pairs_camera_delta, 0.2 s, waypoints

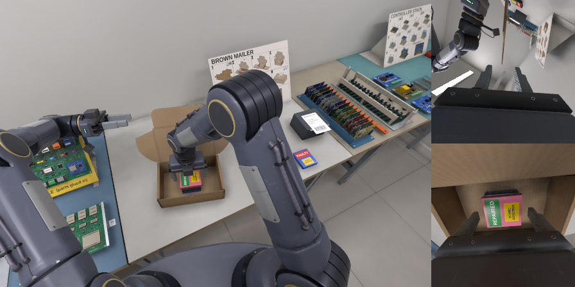R -96 121 771, 0 62 79, 99 -13 10, 100. L -300 -78 688, 99 -12 10, -15 -48 86, 44. Base. Head -10 52. Camera 1544, 0 -61 -79

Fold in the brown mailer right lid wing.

R: position x=+6 y=-27 z=-38 grip=-6 | L: position x=+0 y=+0 z=+0 rotation rx=+0.0 ry=+0.0 rz=+0.0 | base forward=+0 left=+0 turn_left=+0.0 | head pan=-0.1 tilt=+0.0
